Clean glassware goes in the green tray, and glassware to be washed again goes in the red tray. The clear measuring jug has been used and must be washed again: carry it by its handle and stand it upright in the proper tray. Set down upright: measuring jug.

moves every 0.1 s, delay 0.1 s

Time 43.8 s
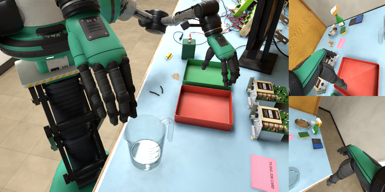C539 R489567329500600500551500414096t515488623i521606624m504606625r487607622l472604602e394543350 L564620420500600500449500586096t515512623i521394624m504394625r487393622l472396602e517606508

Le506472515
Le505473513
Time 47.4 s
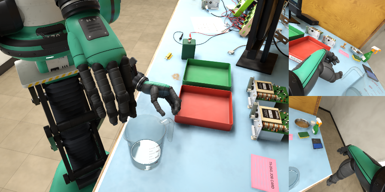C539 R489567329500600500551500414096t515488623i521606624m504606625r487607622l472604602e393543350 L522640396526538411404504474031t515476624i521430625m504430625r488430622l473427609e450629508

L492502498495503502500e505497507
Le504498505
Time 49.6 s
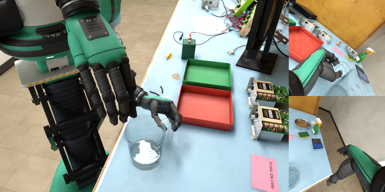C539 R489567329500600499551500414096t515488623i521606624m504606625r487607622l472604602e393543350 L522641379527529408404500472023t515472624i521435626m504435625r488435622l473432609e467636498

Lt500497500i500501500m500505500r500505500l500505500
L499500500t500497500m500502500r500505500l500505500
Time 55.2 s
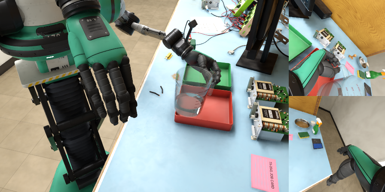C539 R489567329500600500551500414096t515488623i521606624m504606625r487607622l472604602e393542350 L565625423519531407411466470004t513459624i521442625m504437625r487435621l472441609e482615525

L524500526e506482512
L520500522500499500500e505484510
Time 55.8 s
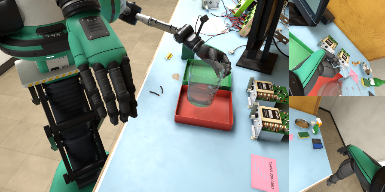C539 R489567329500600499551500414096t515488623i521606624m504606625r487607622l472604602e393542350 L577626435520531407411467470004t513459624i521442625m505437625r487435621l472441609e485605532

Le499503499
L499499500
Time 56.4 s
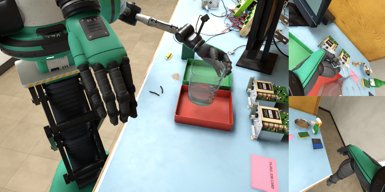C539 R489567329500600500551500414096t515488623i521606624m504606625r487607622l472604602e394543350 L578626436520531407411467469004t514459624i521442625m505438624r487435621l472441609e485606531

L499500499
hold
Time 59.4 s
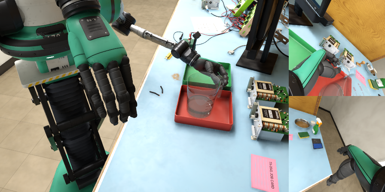C539 R489567329500600499551500414096t515488623i521606624m504606625r487607622l472604602e393543350 L577640436524531408407480469008t516461624i521440625m505437624r487436621l472440609e478615526

Lt501502500i500497500m500497500r500497500l500496500
Lt500512500i500492500m500491500r500492500l500492500
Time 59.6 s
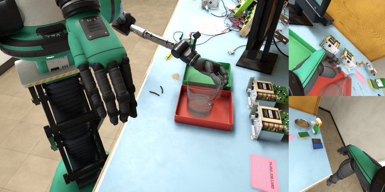C539 R489567329500600499551500414096t515488623i521606624m504606625r487607622l472604602e393543350 L577640436524531408407480469010t516462624i521438625m505435624r487434621l472438609e478615526

Lt499513500m500492501l500491500
Lt499511500m500495501r500496500l500492500
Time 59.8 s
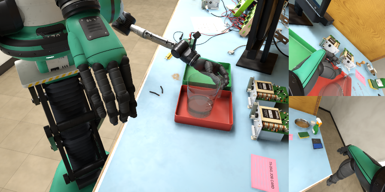C539 R489567329500600499551500414096t515488623i521606624m504606625r487607622l472604602e393543350 L577640436524531408407480469021t516468624i521434625m505430624r487429621l472434609e478615526

Lm499500500r501500500l500496500
Lm499503500r501503500
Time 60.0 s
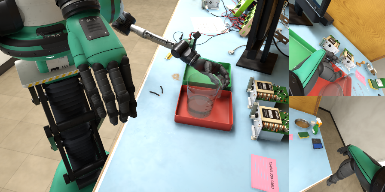C539 R489567329500600499551500414096t515488623i521606624m504606625r487607622l472604602e393543350 L577640436524531408407479469031t516474624i521431625m505427625r487427621l472429609e478615526

hold
L501500501
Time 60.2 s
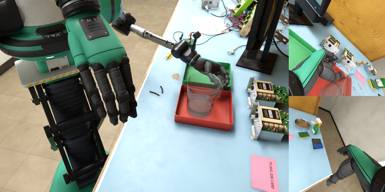C539 R489567329500600499551500414096t515488623i521606624m504606625r487607622l472604602e393543350 L577640436524531408407479469031t515475624i521431625m504429625r488429621l472428609e478615526

L503500501
L502500504
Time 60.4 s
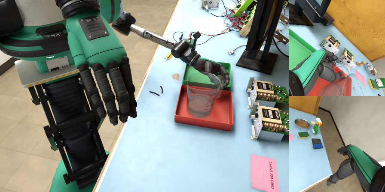C539 R489567329500600499551500414096t515488623i521606624m504606625r487607622l472604602e393543350 L577640436524531408407479469030t515475624i521431625m504430625r488430621l472428609e478615526

L500500509
L496500517
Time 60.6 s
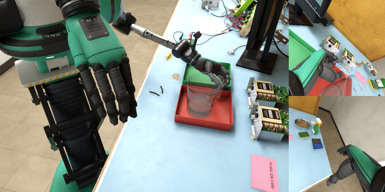C539 R489567329500600499551500414096t515488623i521606624m504606625r487607622l472604602e393543350 L577640437524531408407480469030t515475624i521431625m504430625r488430621l472428609e478615526

L494499524
L493497531
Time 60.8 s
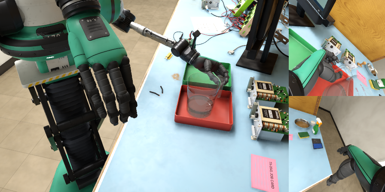C539 R489567329500600500551500414096t515488623i521606624m504606625r487607622l472604602e393543350 L576640441524531408407480469030t515475624i521431625m504430625r488430621l472428609e477613528

L494493536
L496489536
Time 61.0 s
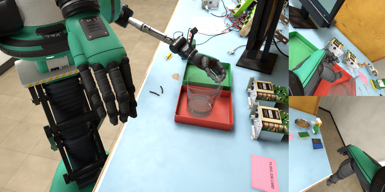C539 R489567329500600500551500414096t515488623i521606624m504606625r487607622l472604602e393543350 L575639447524531408407480469030t515475624i521431625m504430625r488430621l472428609e475608532

L498486530e494468517
L499485524e489484508
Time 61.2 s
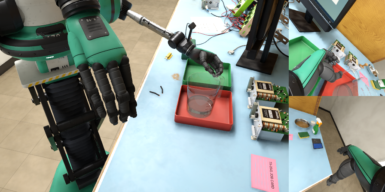C539 R489567329500600500551500414096t515488623i521606624m504606625r487607622l472604602e393543350 L574637454524532408407480469030t515475624i521431625m504430625r488430621l472428609e474600537

L501482520e485497502
L501480517e485501500
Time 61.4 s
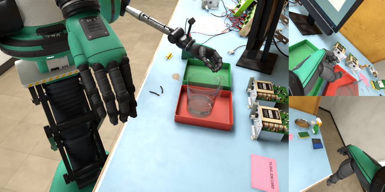C539 R489567329500600500551500414096t515488623i521606624m504606625r487607622l472604602e393543350 L574634459524532408407480469030t515475624i521431625m504430625r488430621l472428609e472596539

L502481512e490501500
L502484508e493503499
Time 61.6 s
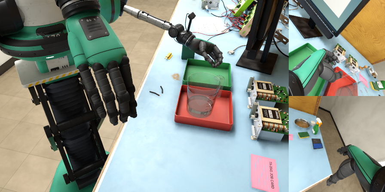C539 R489567329500600500551500414096t515488623i521606624m504606625r487607622l472604602e393543350 L575630462524532408407480469030t515475624i521431625m504430625r488430621l472428609e469596539

L501490505
hold
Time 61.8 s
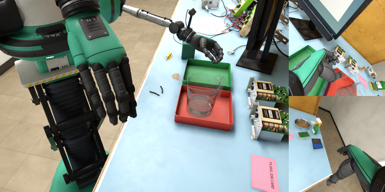C539 R489567329500600499551500414096t515488623i521606624m504606625r487607622l472604602e393543350 L575627464524532408407480469030t515475624i521431625m504430625r488430621l472428609e467597539

hold
hold
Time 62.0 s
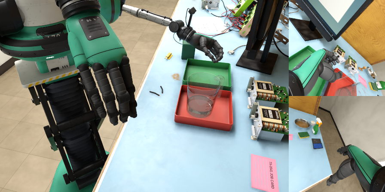C539 R489567329500600499551500414096t515488623i521606624m504606625r487607622l472604602e393543350 L575626464524532408407480469030t515475624i521431625m504430625r488430621l472428609e467597539

hold
hold
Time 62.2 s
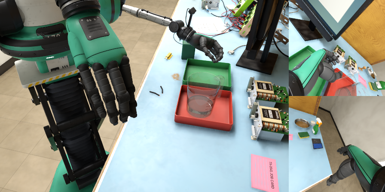C539 R489567329500600499551500414096t515488623i521606624m504606625r487607622l472604602e394543350 L575626464524532408407480469030t515475624i521431625m504430625r488430621l472428609e467597539

hold
hold
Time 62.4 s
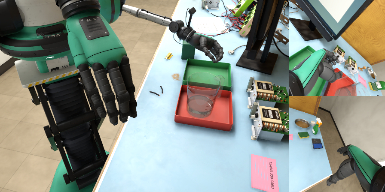C539 R489567329500600499551500414096t515488623i521606624m504606625r487607622l472604602e394543350 L575626464524532408407480469030t515475624i521431625m504430625r488430621l472428609e467597539

hold
hold
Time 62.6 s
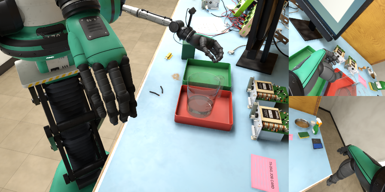C539 R489567329500600499551500414096t515488623i521606624m504606625r487607622l472604602e394543350 L575626464524532408407480469030t515475624i521431625m504430625r488430621l472428609e467597539

done
